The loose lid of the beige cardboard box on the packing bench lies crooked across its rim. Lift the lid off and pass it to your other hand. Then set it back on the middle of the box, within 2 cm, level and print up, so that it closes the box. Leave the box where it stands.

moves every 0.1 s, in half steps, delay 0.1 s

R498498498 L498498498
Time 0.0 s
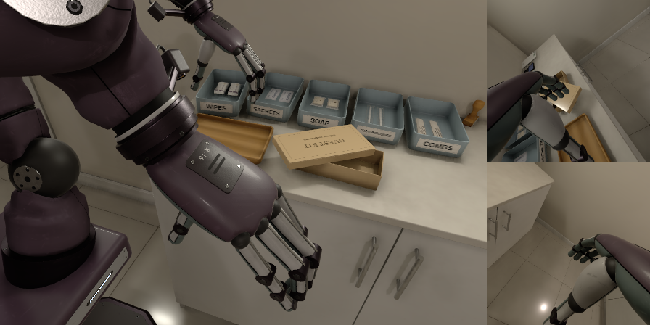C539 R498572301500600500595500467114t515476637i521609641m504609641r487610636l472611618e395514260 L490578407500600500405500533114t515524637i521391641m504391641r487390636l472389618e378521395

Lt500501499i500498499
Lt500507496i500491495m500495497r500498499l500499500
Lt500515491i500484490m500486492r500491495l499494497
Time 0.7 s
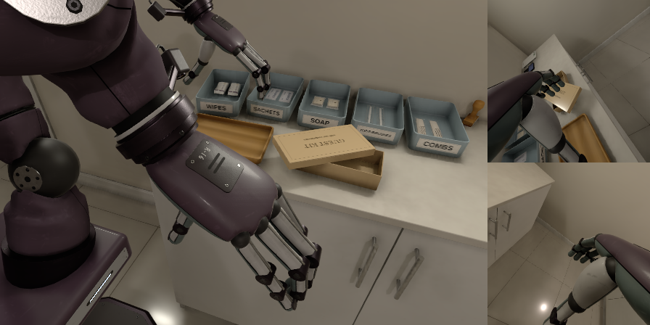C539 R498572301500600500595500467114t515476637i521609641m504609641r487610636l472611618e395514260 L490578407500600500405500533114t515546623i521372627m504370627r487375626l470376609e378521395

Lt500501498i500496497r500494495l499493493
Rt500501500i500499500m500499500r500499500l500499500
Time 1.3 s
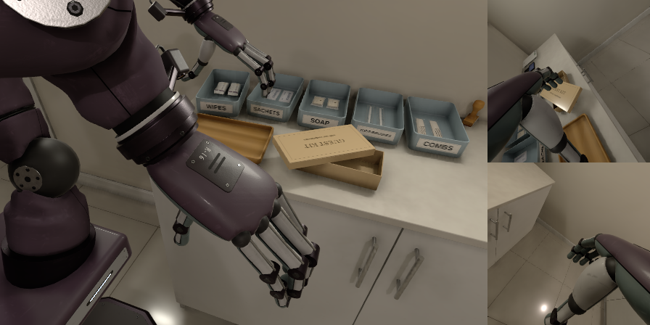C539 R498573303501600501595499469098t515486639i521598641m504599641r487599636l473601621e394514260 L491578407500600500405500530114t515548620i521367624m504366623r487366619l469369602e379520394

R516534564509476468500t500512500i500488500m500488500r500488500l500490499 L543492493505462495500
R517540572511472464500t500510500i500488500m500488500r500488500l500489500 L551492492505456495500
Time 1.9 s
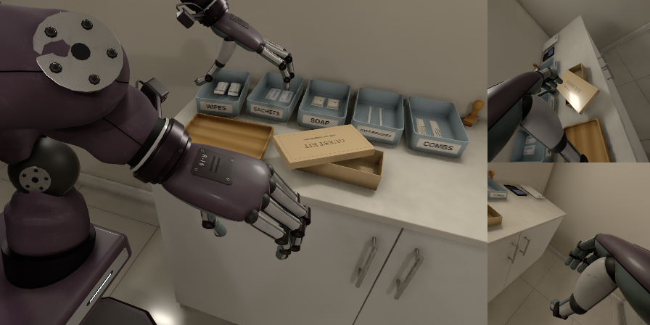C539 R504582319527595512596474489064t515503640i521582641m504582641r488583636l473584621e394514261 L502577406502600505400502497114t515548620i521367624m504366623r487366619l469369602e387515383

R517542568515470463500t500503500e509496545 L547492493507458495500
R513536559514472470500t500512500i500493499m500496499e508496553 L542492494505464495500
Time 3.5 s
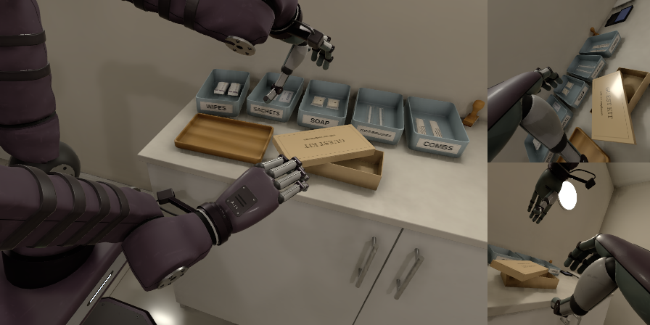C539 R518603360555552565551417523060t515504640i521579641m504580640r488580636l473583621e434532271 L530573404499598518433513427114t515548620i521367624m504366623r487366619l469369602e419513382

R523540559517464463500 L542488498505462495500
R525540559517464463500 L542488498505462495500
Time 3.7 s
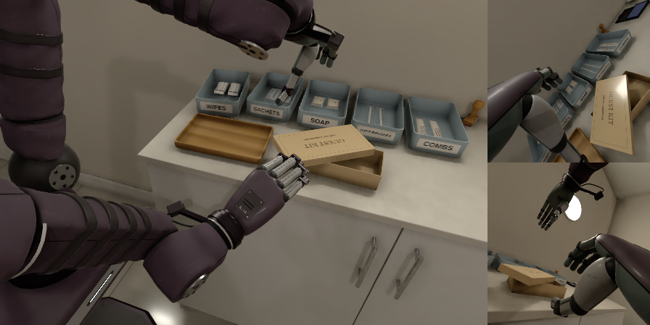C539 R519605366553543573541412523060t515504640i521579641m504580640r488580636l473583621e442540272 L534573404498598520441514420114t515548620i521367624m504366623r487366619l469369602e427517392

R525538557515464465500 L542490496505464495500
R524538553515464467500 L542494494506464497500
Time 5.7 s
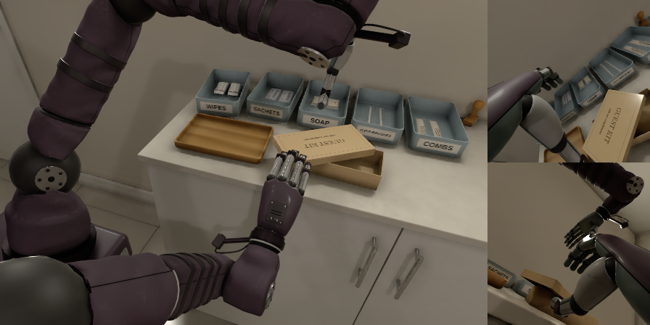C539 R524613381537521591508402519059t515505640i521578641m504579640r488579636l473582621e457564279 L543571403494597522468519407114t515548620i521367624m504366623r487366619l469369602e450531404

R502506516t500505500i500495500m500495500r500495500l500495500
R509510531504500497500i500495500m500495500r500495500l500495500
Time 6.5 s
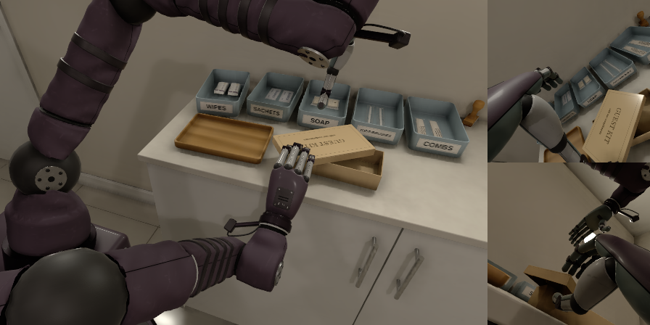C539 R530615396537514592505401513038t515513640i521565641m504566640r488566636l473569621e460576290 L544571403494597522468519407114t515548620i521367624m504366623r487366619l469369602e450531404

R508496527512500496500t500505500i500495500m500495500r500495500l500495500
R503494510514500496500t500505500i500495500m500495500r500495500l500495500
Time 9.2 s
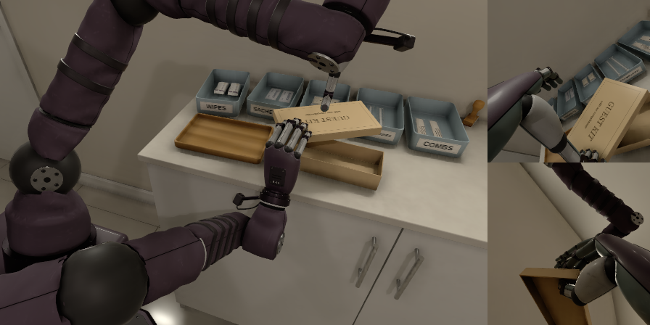C539 R528593402550475583476404485000t516534639i521547640m504546640r488545635l473546621e459580299 L544572405492597523477520405114t515548620i521367624m504366623r487366619l469369602e452531400

R461426522500538500500 L499504504502492500500e511504492
R469442519500530500500 L499502504500494500500e509504493
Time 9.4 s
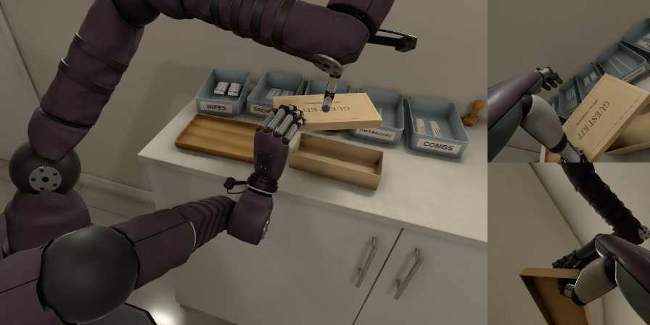C539 R525587404560475576474404488000t516534639i521547640m504546640r488545635l473546621e457574299 L544573405491597523480521404114t515548620i521367624m504366623r487366619l469369602e453531400

R477460512500520498500 Le507502493
L498498498500498500500
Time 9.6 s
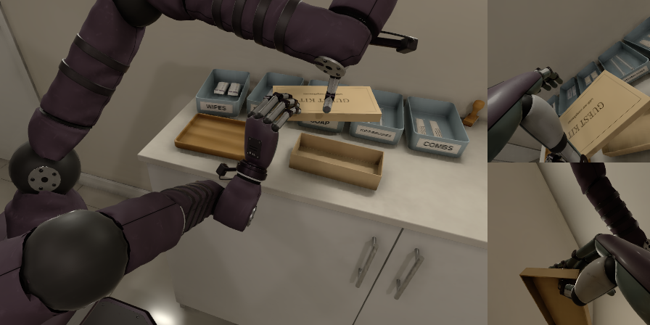C539 R523582405566475571474404490000t516534639i521547640m504546640r488545635l473546621e456571300 L544573406491597523481521404114t515548620i521367624m504366623r487366619l469369602e454531399

R492488501
hold
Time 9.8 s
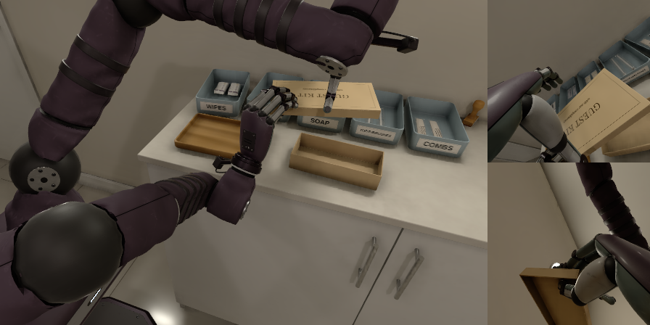C539 R522581405568475569473404492000t516534639i521547640m504546640r488545635l473546621e456570300 L544573406490597523482521404114t515548620i521367624m504366623r487366619l469369602e454531399

R496496501500500500500
hold
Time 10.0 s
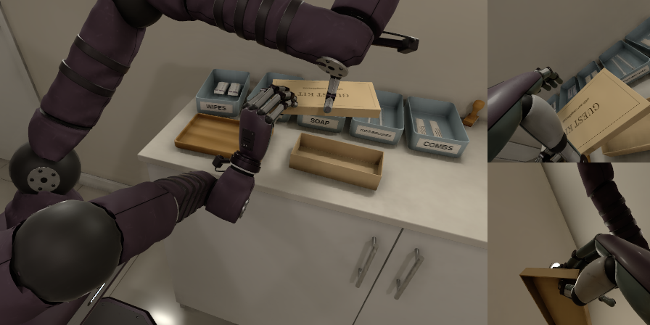C539 R522580405568475569473404492000t516534639i521547640m504546640r488545635l473546621e456570300 L544573406490597523482521404114t515548620i521367624m504366623r487366619l469369602e454531399

Rt499511497i499491496r500499500 L496498501t500498503i500504504m500505504r500505504l501506506
R498498498 L496508501502500498500t500488511i500512510m500512510r500512510l502512510
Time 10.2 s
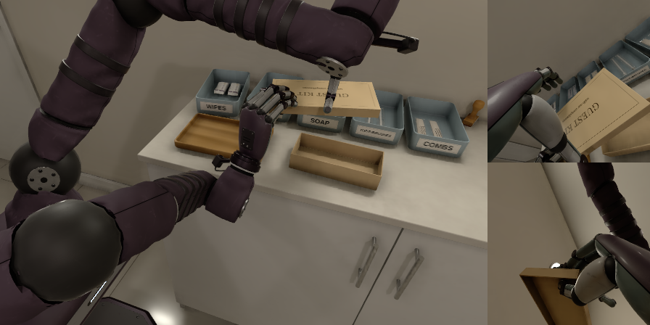C539 R522580406568475569473404492000t516534639i521547640m504546640r488545635l473546621e455570300 L544573406490597523482521404114t515548621i521367624m504367624r487367620l469370604e454531399

L494520503504498497500m500512510r500512510l501506506
L492538503505498493500i500511508m500510508r500510508l501505504
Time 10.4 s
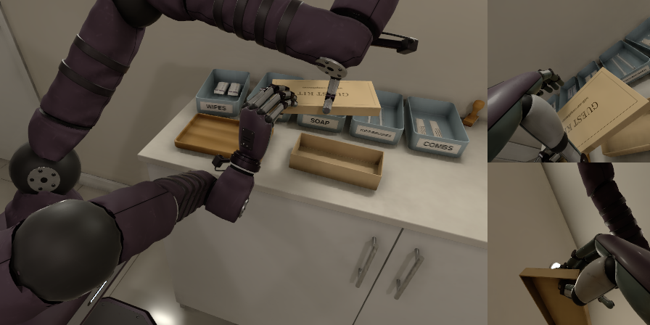C539 R522580406568475569473404492000t515534639i522547640m504546640r487545636l473546621e456570300 L544575406491597524482522404114t515539629i521376632m504376632r487376628l471380613e453531399

L493552505507498491500t500496502
L493552505507500491500t500498501m500503502
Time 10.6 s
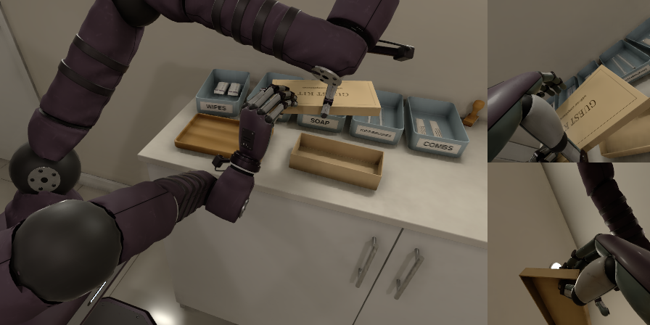C539 R522580406568475569473404492000t515534639i522547640m504546640r487545636l473546621e456570300 L543578407493596525483524404114t515536631i521381635m504380635r487380631l471380612e452531400

L493546505507500493500t500501500i500502501m500502501r500501500
L494528503505500495500t500495502i500507502m500504501
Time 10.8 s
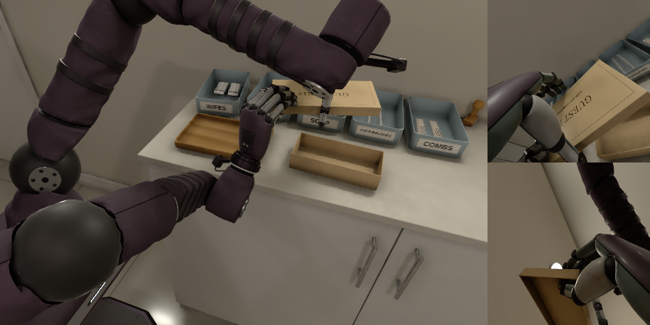C539 R522580406568475569473404492000t515534639i522547640m504546640r487545636l473546621e456570300 L543583407495596527484526405114t515535632i521382636m504382636r487381631l471380613e452530400

Lt500499500i500499500m500500499
Li500498499m500499499
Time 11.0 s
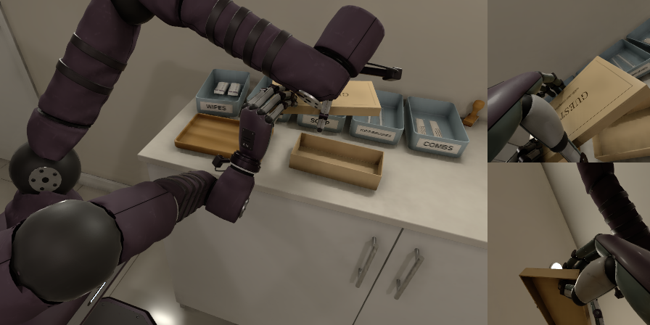C539 R522580406568475569473404492000t515534639i522547640m504546640r487545636l473546621e456570300 L543585408496596528484527405114t515533633i521386637m504384636r487381631l471380613e451530400

Lt502501500
Lm500499500
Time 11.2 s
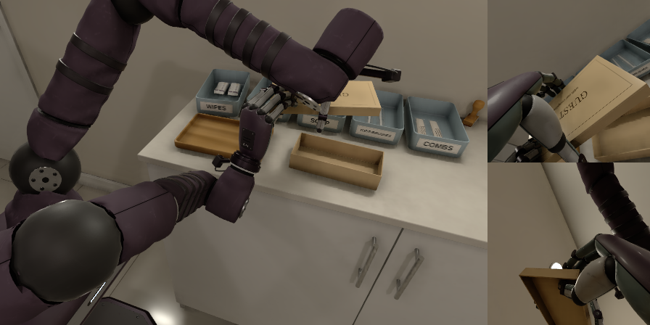C539 R522580405568475569473404492000t515534639i522547640m504546640r487545636l473546621e456570300 L543585408496596528484527405114t515534632i521382635m504382635r487381631l471380613e451530400

Ri498491496r501498499 Lt500500501
Lt498492504i500510505m500510505r500510505l501511507
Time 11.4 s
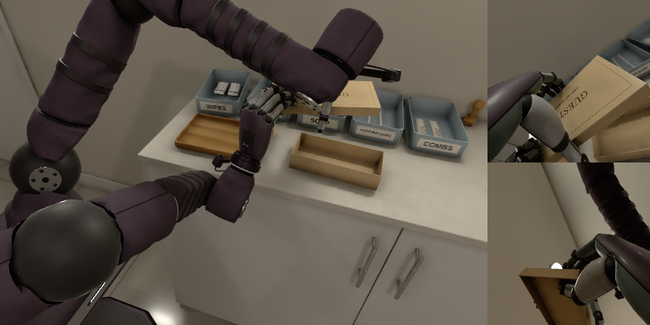C539 R522580406568475569473404492000t515534639i521547640m504546640r488545636l473546621e456570300 L543585408496596528484527405114t517534633i521382635m504381635r487381631l471380613e451530400

Lt498488505i500511505m500512505r500512505
Lt499489505i500511505m500511505r500511504l501510506
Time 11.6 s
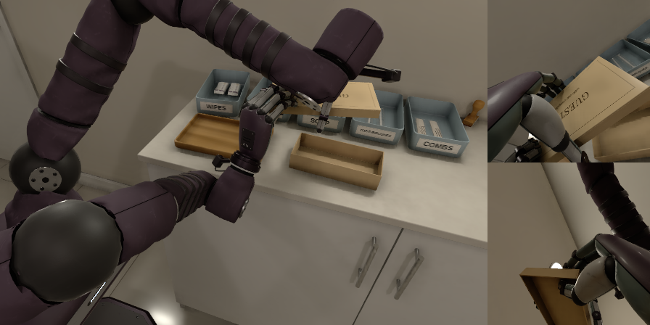C539 R522580406568475569473404492000t515534639i521548641m504546640r488545636l473546621e456570300 L543585408496596528484527405114t515527636i521389639m504389639r487389635l472388618e451530400

Lt500490504i500510502m500509502r500509501
Lt500499500i500498499m500497499r500502501l501500500
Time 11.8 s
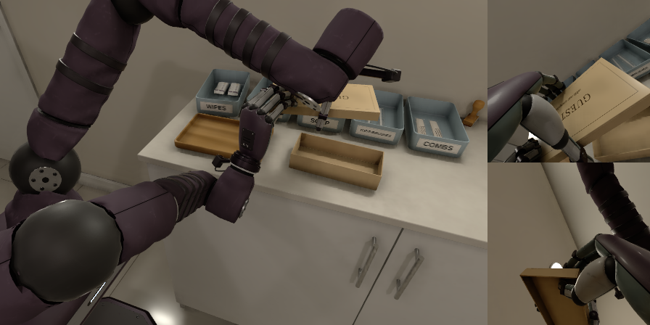C539 R522580405568475569473404492000t515534639i521548641m504546640r488545636l473546621e456570300 L543585408496596528484527405114t515525637i521391640m504392640r487391635l472392620e451530400

Lt501494502i500500499m500498499l500499499
hold
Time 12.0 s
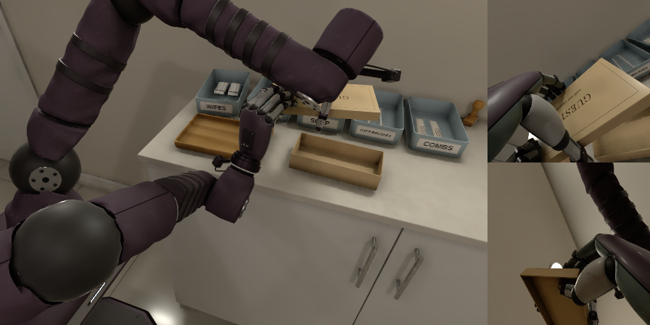C539 R522580405568475569473404492000t515534639i521548641m504546640r488545636l473546621e456570300 L543585408496596528484527405114t515523637i521390639m504390640r487391636l472392620e451530400

Lt500493503i500503502m500502501l500501500
Lt499495502i500504502
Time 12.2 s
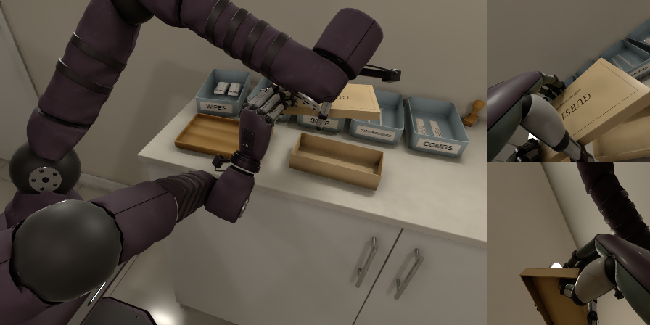C539 R522580405568475569473404492000t515534639i521548641m504546640r488545636l473546621e456570300 L543585408496596528484527405114t515521638i521390639m504390640r487391636l473395621e451530400

Lt499493502i500508502m500505501l500500499
Lr500502500l500499499
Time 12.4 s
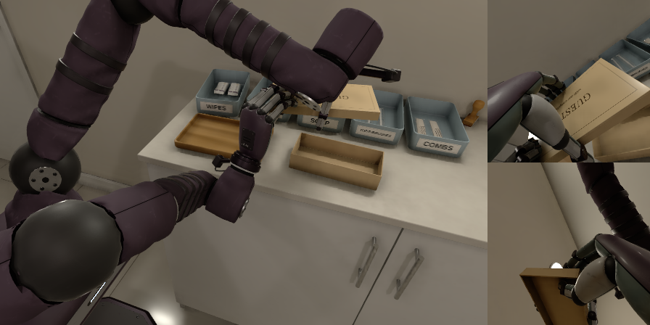C539 R522580406568475569473404492000t515534639i521548641m504546640r488545636l473546621e456570300 L543585408496596528484527405114t515522638i521390640m504390640r487390636l473397622e451530400

Lt500492503
Rt499508498i499492497r500499499 Lr500503500
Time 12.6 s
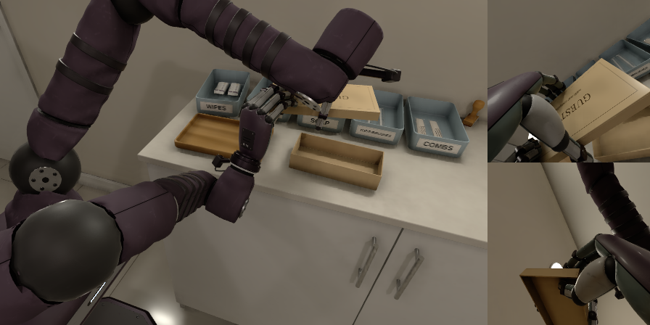C539 R522580405568475569473404492000t515534639i521548641m504546640r488545636l473546621e456570300 L543585408496596528484527405114t515521639i521391640m504392640r487391636l473399623e451530400

Rt500503500i500497499m500499500
Rt500499500i500501500m500501500r500501500l500501500
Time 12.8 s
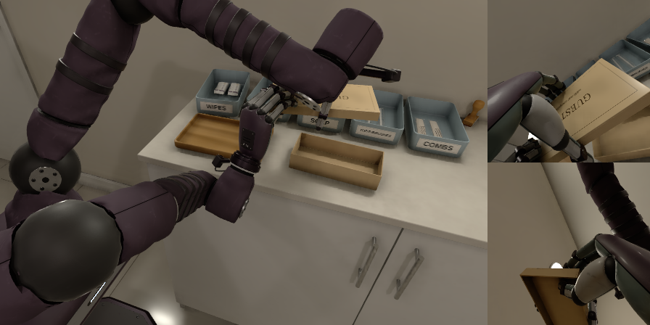C539 R522580405568475569473404492000t515533639i521548641m504546640r488545635l473546621e456570300 L543585408496596528484527405114t515522638i521391640m504392640r487391636l473400623e451530400

Rt500497500i500503500m500503500r500503500l500503500
Rt500495500i500505500m500505500r500505500l500506500
Rt500484500i500514500m500513500r500516500l500522500
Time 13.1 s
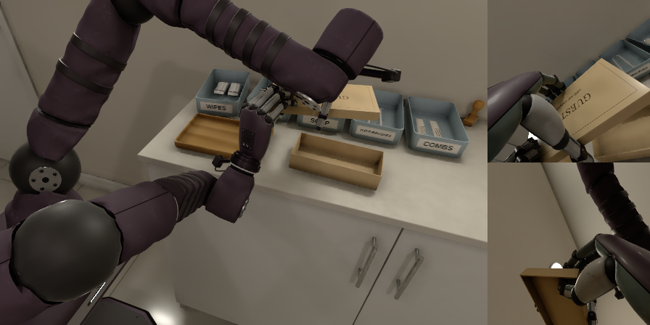C539 R522580405568475569473404492002t515532639i521550641m504548640r488547635l473548621e456570300 L543585408496596528484527405114t515522638i521391640m504392640r487391636l473400623e451530400

Rt500474500i500527499m500527500r500530501l500527500
Rm500523500l501523501
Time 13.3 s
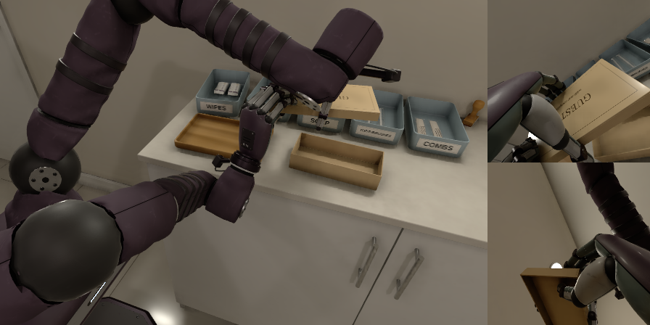C539 R522580406568475569473404492019t515523640i521558641m504556640r488556635l473560621e456570300 L543585408496596528484527405114t515522638i521391640m504392640r487391636l473400623e451530400

Ri500517500m500516501r500516500
Ri500506500m500508500r500507499l500509499
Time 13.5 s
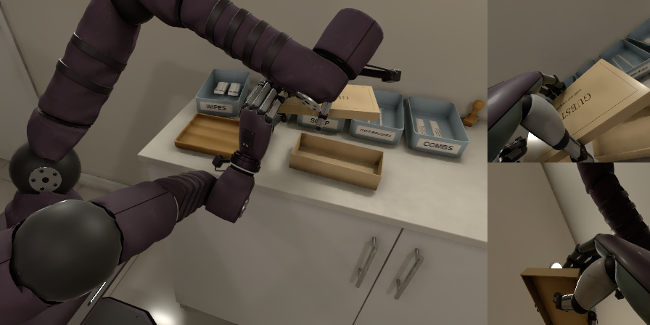C539 R522580406568475569473404492053t515507639i521576640m504574640r488575636l473575622e456570300 L543585408496596528484527405114t515522638i521391640m504392640r487391636l473400623e451530400

hold
R496500499l499505499
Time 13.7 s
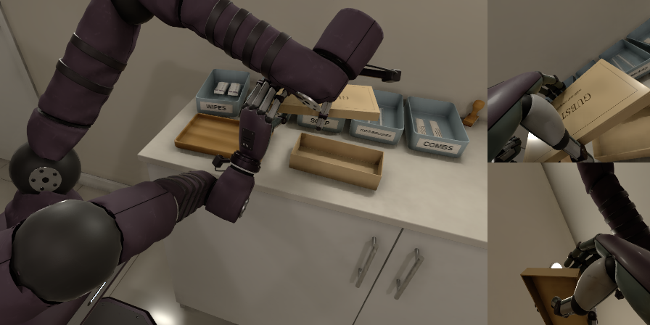C539 R522580406568475569473404492058t515505639i521579641m504578640r488579636l473579621e456570300 L543585408496596528484527405114t515522638i521391640m504392640r487391636l473400623e451530400

R495502497
R491506493
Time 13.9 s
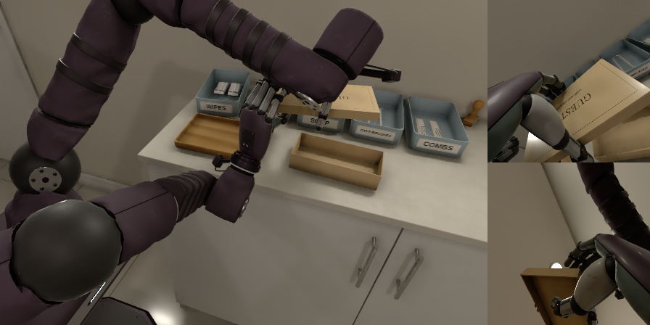C539 R522580406568475569473404492059t515505639i521579640m504580640r488580635l473582621e456570300 L543585408496596528484527405114t515522638i521391640m504392640r487391636l473400623e451530400

R488508488
R476510475
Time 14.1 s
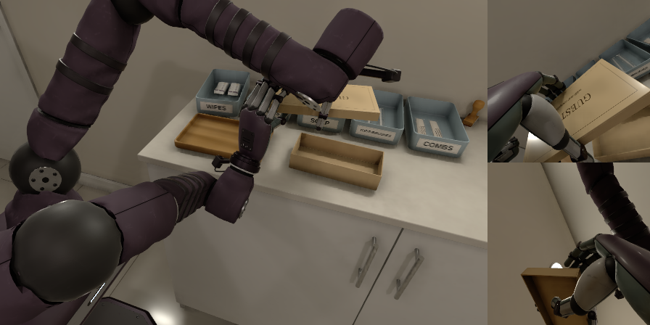C539 R522581405568475569473404492060t515505639i521579640m504580640r488580635l472583621e456570300 L543585408496596528484527405114t515522638i521391640m504392640r487391636l473400623e451530400

R464510463 L498498498
R448512449498500502500 L502504498500502500500
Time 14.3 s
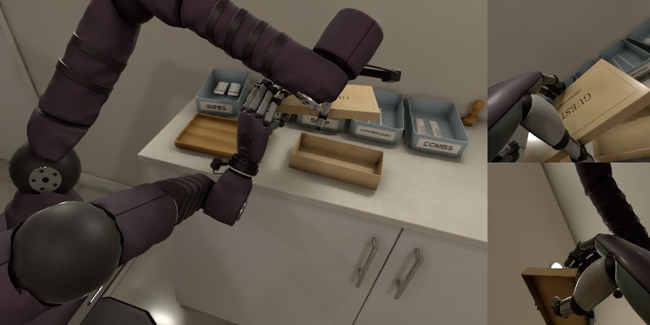C539 R520582403568475569473404492060t515505639i521579640m504580640r488580635l472583621e456569298 L543585408496596528484527405114t515522638i521391640m504392640r487391636l473400623e451530400

R438514437497500505500 L508514499500504500500
R435524431491502509500e488448451 L522538497498512500500i499506501m500503500r501503501
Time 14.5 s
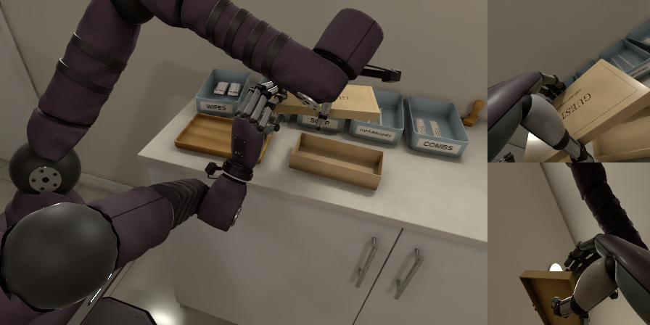C539 R516583399568475569473404492060t515505639i521579640m504580640r488580635l472583621e455565294 L543585408496596528484527405114t515522638i521391640m504392640r487391636l473400623e452531400

R437538431486502514500 L538562496496520501500
R443550432479504521500 L554588496494526503500e538538524
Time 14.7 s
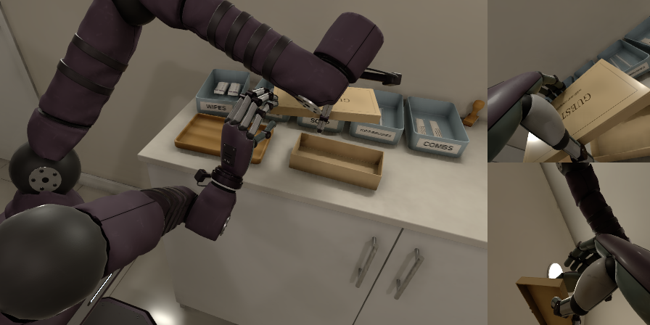C539 R511585394569479569476403494060t515505639i521579640m504580640r488580635l472583621e454561290 L545588407497596528481527406114t515522638i521391640m504392640r487391636l473400623e453532401

R447558433476504526500 L564604494494530503500e547548527
R451560435474506526500 L560606495494528503500e546552525
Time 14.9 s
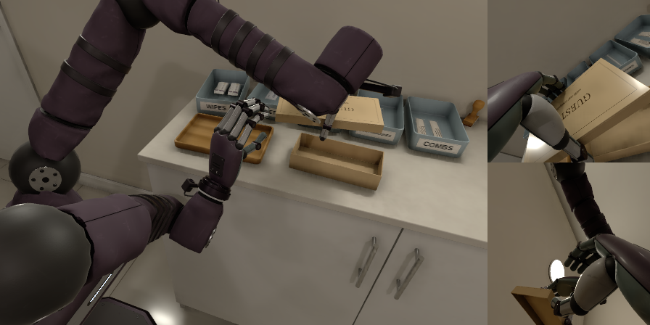C539 R507590389571487569482402500060t515505639i521579640m504580640r488580635l472583621e453557286 L550595407498596527474525407114t515522638i521391640m504392640r488391636l473400623e457536403

R454558438476506526500 L550596494496524501500e538546521
R460548451481504521500 L532574495496516499500
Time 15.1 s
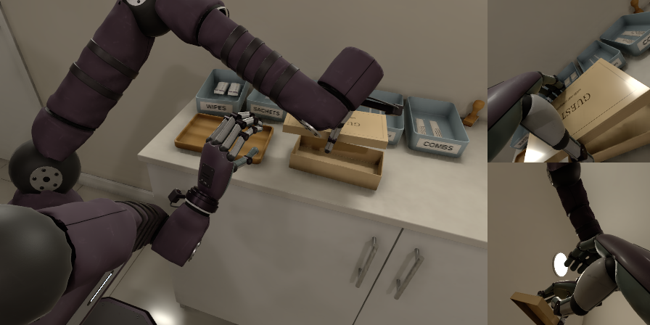C539 R503596384573497569489401507060t515505639i521579640m504580640r488580635l472583621e451553282 L555604407498597525466523409114t515522638i521391640m504392640r488391636l473400623e460539405

R470534464486504516500 L517550495498510498500
R481520479491502509500 L506526497t498492502r500502500
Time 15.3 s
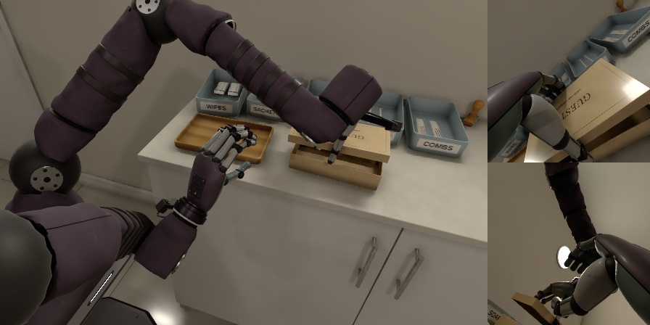C539 R500600379573505568495401513060t515505639i521579640m504580640r488580635l472583621e450551280 L558610407499597525462522410114t515522638i521391640m504392640r488391636l473400623e462542406

hold
L498502500
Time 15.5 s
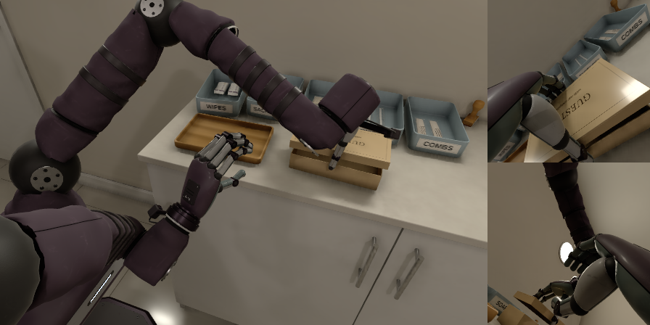C539 R499602378574509567498401515060t515505639i521579640m504580640r488580635l472583621e450551279 L559613406500597524461522411114t515521639i521392640m504392640r487391636l473400623e462542406

Lt500494502r501503501
hold
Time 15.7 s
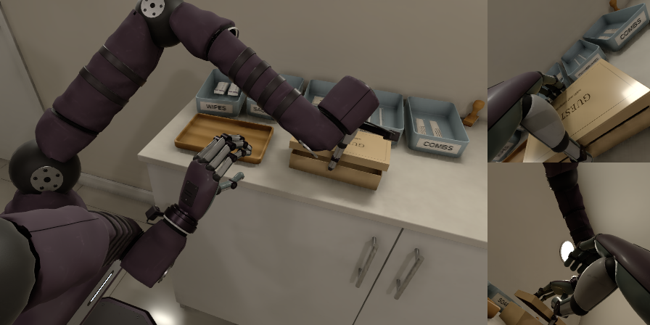C539 R499602378574509567498401516060t515505639i521579640m504580640r488580635l472583621e450551279 L559613406500597524461522411112t514519639i521392640m504392640r487391636l473400623e462542406

hold
L498500498502500500500
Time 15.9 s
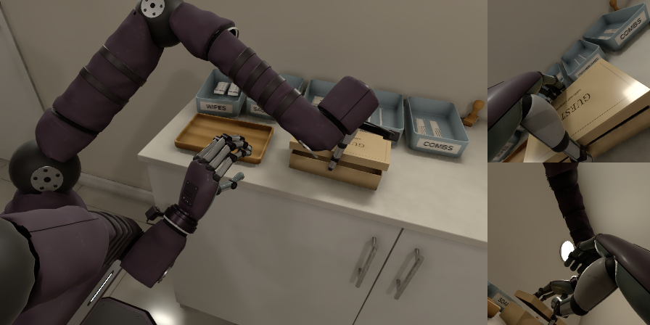C539 R499602378574509567498401516060t515505639i521579640m504580640r488580635l472583621e450550279 L559613406500597524461522411114t514521639i521392640m504392640r488392636l473400623e462542406

L498506498i500505501r500502500
L498512498504500499500
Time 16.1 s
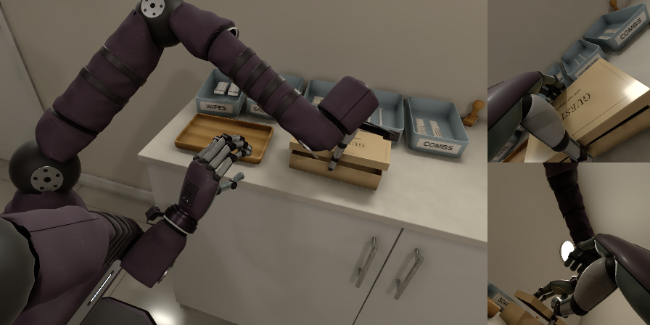C539 R499602378574509567498401516060t515505639i521579640m504580640r488580635l472583621e450550279 L559613406500597524461523411114t514521639i521392640m504392640r488392636l473400623e462542406

L498518500
L498520500
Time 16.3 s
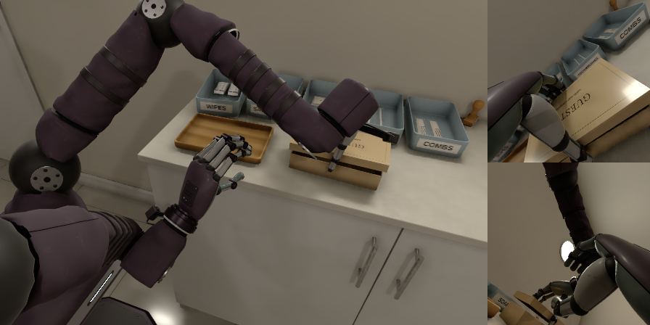C539 R499602378574509567498401516060t515505639i521579640m504580640r488580635l472583621e450550279 L559614407500597525461523411114t514521639i521392640m504392640r488391636l473400623e463543406

L498522500
L498526498
